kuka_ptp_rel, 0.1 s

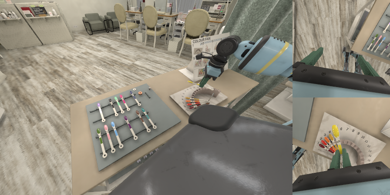R joints 123 104 -87 110 94 -89 -23, 351 -564 130, 8 6 -99, 50 -87 -1, 9. L joints 146 59 -85 114 -67 108 -120, 422 287 301, 0 0 -100, 0 -100 0, 110. Torso joints 345. Base. Head -37 47. Camera 198 -49 485, 54 -41 -73, -61 -79 0

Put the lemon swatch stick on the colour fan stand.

R: PTP_REL {A1 -0.02, A2 0.06, A3 0.00, A4 0.00, A5 0.00, A6 0.02, A7 -0.06}
R: GRIP(0.0)
